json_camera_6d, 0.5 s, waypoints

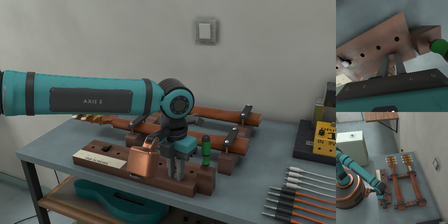R 22 169 845, 4 90 42, 79 23 -57, 18. Base. Camera 555, -4 -91 -42
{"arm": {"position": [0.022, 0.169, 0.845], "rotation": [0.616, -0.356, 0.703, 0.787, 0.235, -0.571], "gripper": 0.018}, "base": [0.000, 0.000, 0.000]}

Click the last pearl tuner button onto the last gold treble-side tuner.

{"arm": {"position": [0.020, 0.163, 0.843], "rotation": [0.602, -0.358, 0.714, 0.798, 0.227, -0.559], "gripper": 0.012}, "base": [0.000, 0.000, 0.000]}
